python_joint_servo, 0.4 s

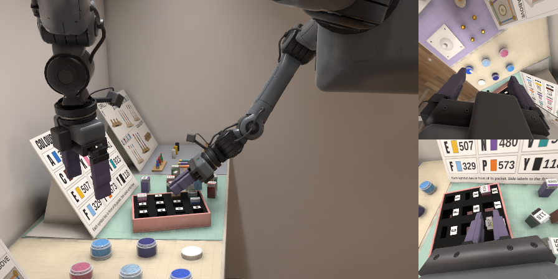R joints 60 61 -120 87 20 -4 -102, 527 -340 71, 70 38 -60, 48 -88 1, 22. L joints 105 40 -118 107 -58 7 -141, 483 167 265, 5 -19 -98, 88 -46 14, 94. Torso joints 628. Base. Camera 18 846 533, 31 -92 -24, -95 -32 -1
right.servo_j([1.056, 1.069, -2.103, 1.525, 0.350, -0.064, -1.781])
right.gripper.move(0.022)
left.servo_j([1.827, 0.691, -2.063, 1.870, -1.005, 0.120, -2.467])
left.gripper.move(0.094)
torso.move(0.628)
base.move(0.000, 0.000, 0.000)

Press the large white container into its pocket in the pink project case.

right.servo_j([1.083, 1.172, -2.075, 1.551, 0.307, -0.053, -1.739])
right.gripper.move(0.039)
